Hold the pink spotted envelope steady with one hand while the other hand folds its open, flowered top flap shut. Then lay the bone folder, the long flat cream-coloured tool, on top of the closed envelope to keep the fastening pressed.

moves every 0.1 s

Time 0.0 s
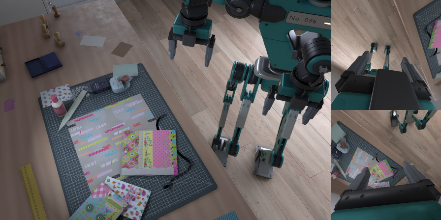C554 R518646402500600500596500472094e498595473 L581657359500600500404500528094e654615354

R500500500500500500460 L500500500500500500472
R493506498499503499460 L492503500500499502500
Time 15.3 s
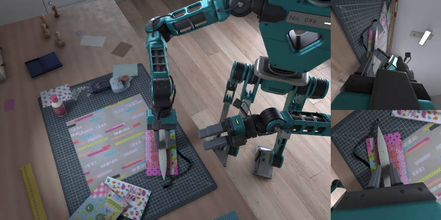C554 R497712365501591458400498495023e494666462 L528690358406529485471404499066e652684373

hold
R499501500
R499501500500500500515
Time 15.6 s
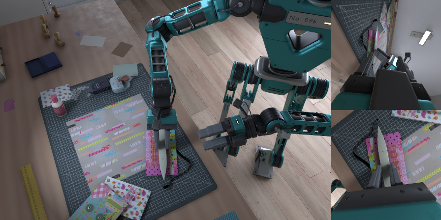C554 R497712365501591458400499495023e494666462 L528690358406529485471404499066e652684373

hold
hold
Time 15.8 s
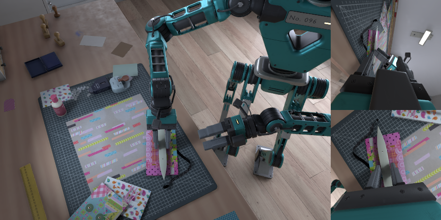C554 R497712365501591458400498495033e494666462 L528690358406529485471404499066e652684373

hold
R501499501
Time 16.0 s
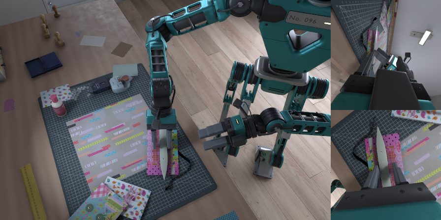C554 R497712365501591458400499495038e494666462 L528690358406529485471404499066e652684373

R501486502
R500470505
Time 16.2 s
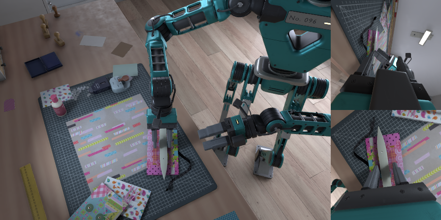C554 R497710366501591458400499495038e494665462 L528690358406529485471404499066e652684373

R499459513
R499456520
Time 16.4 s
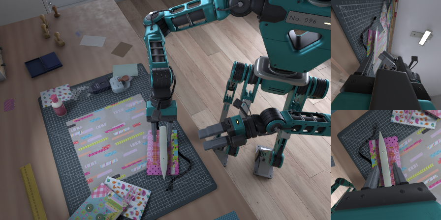C554 R497701368501591458400498495038e491659464 L528690358406529485471404499066e652684373

R500463522
R500474520e495469518
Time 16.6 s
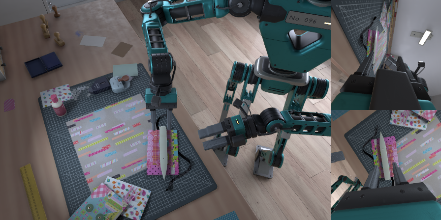C554 R497692373500591458400498495038e489651469 L528690358406529485471404499066e652684373

R500486512e498482511
Re499492504
